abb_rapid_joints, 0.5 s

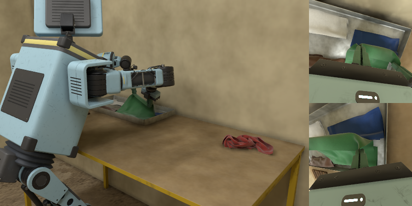R joints 116 21 -101 78 90 -54 -125, 631 -34 893, 26 34 -90, 10 -94 -33, 2. L joints 118 23 -93 72 77 -75 -129, 674 137 947, 34 -1 -94, 0 -100 1, 3. Torso joints 409. Base. Camera -667 -1180 1366, 74 63 -26, 65 -76 1
T_ROB_R: MoveAbsJ [116.5,20.6,-100.9,77.6,90.1,-53.9,-125.2], vmax, fine, tool0;
T_ROB_R: g_MoveTo 2.0;
T_ROB_L: MoveAbsJ [118.1,22.7,-92.6,72.1,77.1,-75.4,-128.7], vmax, fine, tool0;
T_ROB_L: g_MoveTo 2.8;
Set_torso [409.0];
Set_base [0.0,0.0,0.0];

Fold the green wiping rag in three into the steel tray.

T_ROB_R: MoveAbsJ [116.7,20.5,-100.8,77.5,90.1,-54.3,-125.1], vmax, fine, tool0;
T_ROB_R: g_MoveTo 0.0;
T_ROB_L: MoveAbsJ [118.5,22.5,-92.3,71.6,77.3,-76.0,-129.0], vmax, fine, tool0;
T_ROB_L: g_MoveTo 0.0;
Set_base [0.0,-0.2,0.0];
